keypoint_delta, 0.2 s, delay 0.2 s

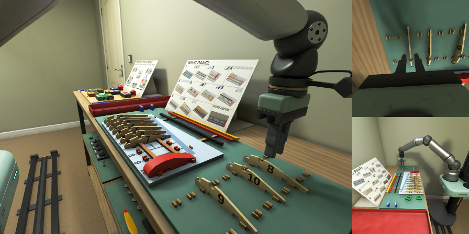R 214 175 331, -1 100 0, -83 -1 -56, 21. Camera 250, 0 30 95, 100 -1 0

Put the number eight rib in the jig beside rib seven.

R500508499501499501501500501
